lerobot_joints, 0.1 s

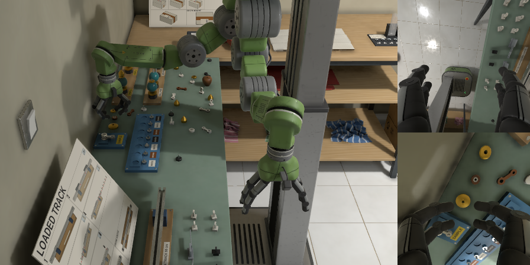R joints -11 18 24 58 136 124 -65, 566 -98 56, 0 0 -100, -84 -54 0, 32, tips 18 -23 130, 18 25 131, -18 25 130, -18 -25 130. L joints 94 -31 92 55 111 158 -160, 52 566 209, 0 0 -100, 100 7 0, 126, tips 18 74 147, 18 -74 147, -18 -74 147, -18 74 147. Torso joints 744. Base. Camera 230 1458 1016, 1 -83 -56, -100 0 -1
{"right_j1.pos": -11.4, "right_j2.pos": 17.8, "right_j3.pos": 24.5, "right_j4.pos": 57.6, "right_j5.pos": 136.4, "right_j6.pos": 124.5, "right_j7.pos": -65.1, "right_grip.pos": 25, "right_thumb_x.pos": 18.3, "right_thumb_y.pos": -22.9, "right_thumb_z.pos": 130.4, "right_index_x.pos": 18.4, "right_index_y.pos": 25.2, "right_index_z.pos": 130.6, "right_middle_x.pos": -18.4, "right_middle_y.pos": 24.7, "right_middle_z.pos": 130.4, "right_ring_x.pos": -18.4, "right_ring_y.pos": -24.9, "right_ring_z.pos": 130.5, "left_j1.pos": 94.4, "left_j2.pos": -30.8, "left_j3.pos": 92.4, "left_j4.pos": 55.0, "left_j5.pos": 111.1, "left_j6.pos": 158.4, "left_j7.pos": -159.5, "left_grip.pos": 100, "left_thumb_x.pos": 18.4, "left_thumb_y.pos": 74.0, "left_thumb_z.pos": 146.6, "left_index_x.pos": 18.4, "left_index_y.pos": -74.1, "left_index_z.pos": 146.5, "left_middle_x.pos": -18.4, "left_middle_y.pos": -74.1, "left_middle_z.pos": 146.5, "left_ring_x.pos": -18.4, "left_ring_y.pos": 74.1, "left_ring_z.pos": 146.5, "t1.pos": 743.8, "forward.pos": 0.0, "left.pos": 0.0, "turn_left.pos": 0.0}

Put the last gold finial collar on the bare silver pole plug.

{"right_j1.pos": -11.2, "right_j2.pos": 18.8, "right_j3.pos": 24.2, "right_j4.pos": 56.6, "right_j5.pos": 136.6, "right_j6.pos": 124.5, "right_j7.pos": -65.2, "right_grip.pos": 28, "right_thumb_x.pos": 18.3, "right_thumb_y.pos": -25.8, "right_thumb_z.pos": 130.5, "right_index_x.pos": 18.4, "right_index_y.pos": 25.3, "right_index_z.pos": 130.5, "right_middle_x.pos": -18.4, "right_middle_y.pos": 24.8, "right_middle_z.pos": 130.3, "right_ring_x.pos": -18.4, "right_ring_y.pos": -25.0, "right_ring_z.pos": 130.4, "left_j1.pos": 94.2, "left_j2.pos": -30.8, "left_j3.pos": 92.4, "left_j4.pos": 55.0, "left_j5.pos": 111.0, "left_j6.pos": 158.4, "left_j7.pos": -159.4, "left_grip.pos": 100, "left_thumb_x.pos": 18.4, "left_thumb_y.pos": 74.0, "left_thumb_z.pos": 146.6, "left_index_x.pos": 18.4, "left_index_y.pos": -74.1, "left_index_z.pos": 146.5, "left_middle_x.pos": -18.4, "left_middle_y.pos": -74.1, "left_middle_z.pos": 146.5, "left_ring_x.pos": -18.4, "left_ring_y.pos": 74.1, "left_ring_z.pos": 146.5, "t1.pos": 743.7, "forward.pos": 0.0, "left.pos": 0.0, "turn_left.pos": 0.0}
